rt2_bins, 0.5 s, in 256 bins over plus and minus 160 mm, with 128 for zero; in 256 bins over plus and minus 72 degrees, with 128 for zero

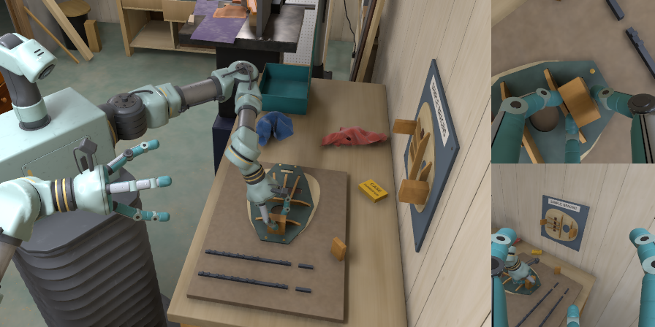R 408 69 460, 46 88 -7, 82 -46 -33, 142, tips 0 -82 147, 71 41 147, -71 41 147. L 393 435 72, 38 19 -90, 54 -84 5, 35, tips 0 32 147, 17 -12 145, -19 -12 144. Base. Camera 962 -255 1033, -54 54 -65, 71 71 0

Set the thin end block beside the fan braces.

0 128 128 128 128 128 128 0 128 128 128 128 128 128 128 128 128 156 138 170 129 123 108 155 128 129 128 134 126 129 123 125 129 128 128 128
